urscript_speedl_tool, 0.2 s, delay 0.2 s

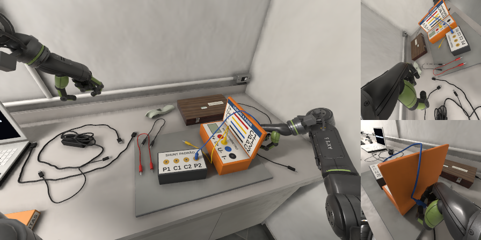R 307 451 384, -46 82 -34, -62 -3 78, 1, tips 17 35 106, 19 56 108, 6 44 63, -10 41 57, -21 41 52. L -300 230 393, -15 98 13, -84 -6 -54, 23, tips 17 -20 107, 17 -73 108, 6 -44 74, -10 -41 66, -22 -39 60. Base. Camera 1440, 0 63 78, 100 0 0

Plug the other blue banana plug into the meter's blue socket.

speedl(in_tool([0.092, 0.027, -0.177, -0.05, -0.10, -0.17]), a=5) # right
rq_move(255) # right
set_thumb([0.000, 0.000, 0.000]) # right
set_index([0.000, 0.000, 0.000]) # right
set_middle([0.000, 0.004, -0.005]) # right
set_ring([0.000, 0.005, -0.005]) # right
set_little([-0.002, 0.005, -0.004]) # right
speedl(in_tool([0.000, 0.000, 0.000, 0.00, 0.00, 0.00]), a=5) # left
rq_move(194) # left
set_thumb([0.000, 0.000, 0.000]) # left
set_index([0.000, 0.000, 0.000]) # left
set_middle([0.000, 0.000, 0.000]) # left
set_ring([0.000, 0.000, 0.000]) # left
set_little([0.000, 0.000, 0.000]) # left
set_base([0.000, 0.000, 0.00])
